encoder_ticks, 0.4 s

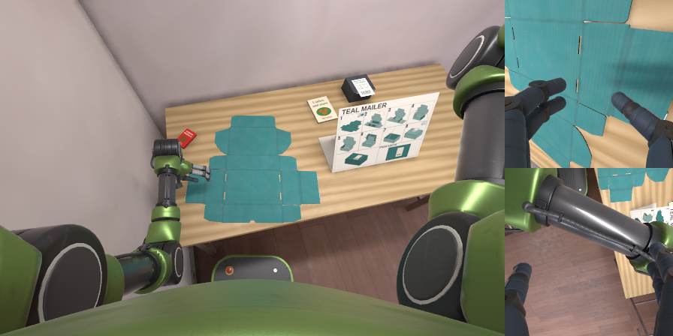R joints 29 80 128 20 115 -14, 234 -344 1572, 0 0 -100, 100 0 0, 126, tips 0 -75 146, 12 74 147, -12 74 147. L joints 7 2 89 -7 -91 -97, 473 206 875, 0 -54 -84, -1 84 -54, 50, tips 0 34 145, 12 -33 147, -12 -33 147. Torso joints 762. Base. Head 0 64. Camera 96 -1 1747, 44 0 -90, 0 -100 0
2377,2953,3501,2276,3356,1887,126,0,-75,146,12,74,147,-12,74,147,2127,2070,3065,1969,1017,947,50,0,34,145,12,-33,147,-12,-33,147,762,0,0,2048,2047,2776

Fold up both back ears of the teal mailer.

2336,2846,3430,2254,3315,1874,108,0,-63,146,12,62,147,-12,62,147,2105,2180,2935,1969,1035,972,50,0,34,145,12,-33,147,-12,-33,147,762,0,0,2048,2047,2776
